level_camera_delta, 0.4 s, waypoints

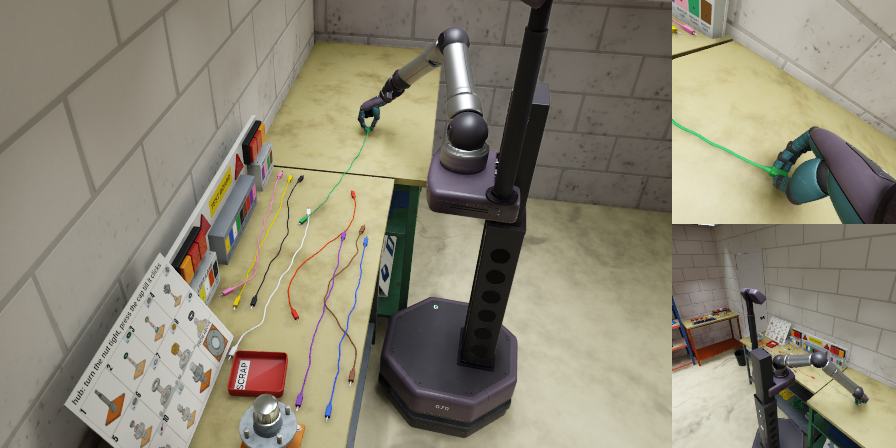R 131 1179 2107, -3 99 -10, -95 0 30, 6, tips 14 36 124, 23 56 126, 8 58 125, -10 42 56, -22 42 51. Base. Camera 2070, 0 62 78, 100 0 0

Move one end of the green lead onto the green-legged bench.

R511516519500501500494t508544473i495475488m497478487r500500500l501499501 B500500500
